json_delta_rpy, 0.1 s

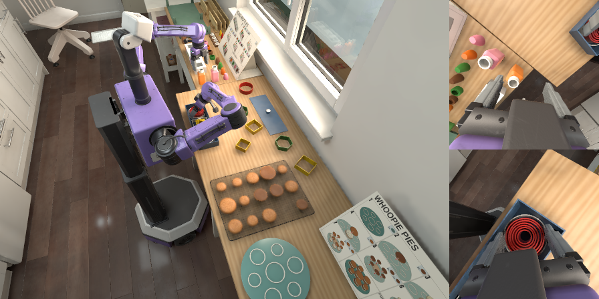R 330 145 891, -29 40 -87, 81 58 0, 85. L 464 364 1013, 1 -3 -100, -94 -35 0, 86. Base. Camera -15 -883 1928, 28 53 -80, 89 -46 0

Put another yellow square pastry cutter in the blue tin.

{"right": {"position": {"x": 3.1, "y": -7.7, "z": 12.4}, "rotation": {"roll": -0.4, "pitch": -0.3, "yaw": 0.1}}, "left": {"position": {"x": 5.2, "y": -23.1, "z": -3.3}, "rotation": {"roll": -0.9, "pitch": -0.4, "yaw": -0.4}}}
